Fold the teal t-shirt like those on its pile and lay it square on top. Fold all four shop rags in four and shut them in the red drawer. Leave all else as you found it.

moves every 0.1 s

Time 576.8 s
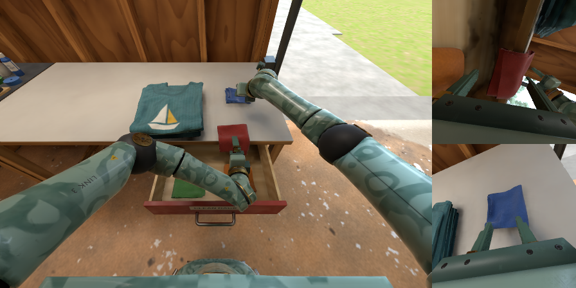C551 R530608404485567573599513509049e568569298 L515627341499531595499405531105e455572295 E500552

L500500521e500498501
L500500521501500500500e499502500
L500500521e500501500
L500500519501500500489
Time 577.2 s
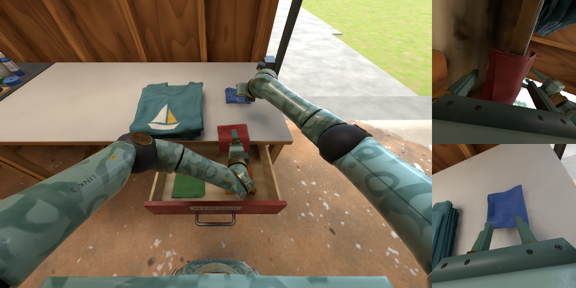C551 R530608404485567573599513509049e569569298 L515627350499530595500405530105e455572296 E500552

L500496509
L500493498502501500489
L500493493503500500500
L500494492503500500493
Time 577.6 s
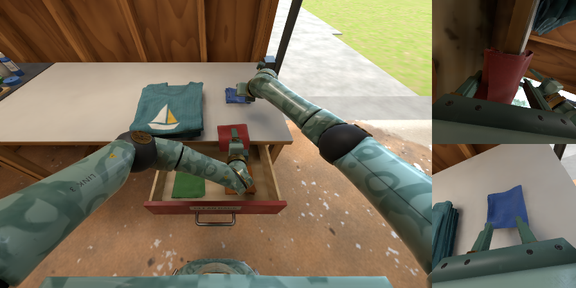C551 R530608404485567573599513509049e569569298 L515625352500527596500404527087e455571296 E500552

L500495492502500500500
L499495492502500500493
L500496492503500500500
L500496492503500500493
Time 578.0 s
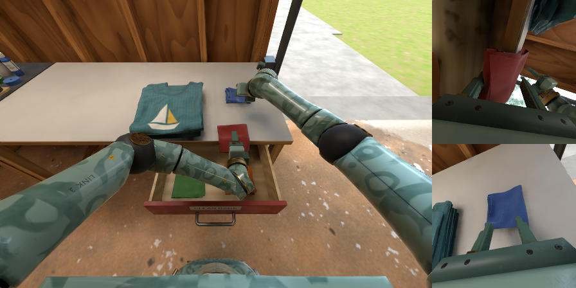C551 R530608404485567573599513509049e569569298 L515624349500524597500403524073e454572295 E500552

L500496492503500500500
L500496492502500500492
L500497494502500500500
L500496495502500500492e501499500
